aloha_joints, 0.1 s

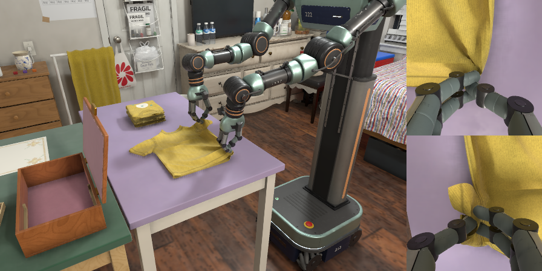R joints 40 -7 50 3 -92 5, 604 -140 70, -4 14 -99, 100 0 -5, 0, tips 0 -5 141, 12 6 145, -12 7 145. L joints 44 -11 36 4 -80 7, 613 78 44, -2 -21 -98, -100 0 2, 0, tips 0 -2 141, 12 -1 144, -12 -1 144. Torso joints 790. Base. Camera 1117 827 563, -42 -78 -46, -87 49 -3
[0.772, -0.189, 0.631, 0.076, -1.401, 0.118, 0.00, 0.000, -0.002, 0.141, 0.012, -0.001, 0.144, -0.012, -0.001, 0.144, 0.692, -0.120, 0.876, 0.050, -1.603, 0.085, 0.00, 0.000, -0.005, 0.141, 0.012, 0.006, 0.145, -0.012, 0.007, 0.145, 0.790, 0.000, 0.000, 0.000]

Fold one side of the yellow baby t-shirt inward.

[0.773, -0.188, 0.628, 0.077, -1.399, 0.117, 0.00, 0.000, -0.017, 0.131, 0.012, 0.013, 0.136, -0.012, 0.013, 0.136, 0.692, -0.120, 0.877, 0.049, -1.602, 0.085, 0.00, 0.000, 0.012, 0.131, 0.012, -0.009, 0.137, -0.012, -0.010, 0.137, 0.790, 0.000, 0.000, 0.000]
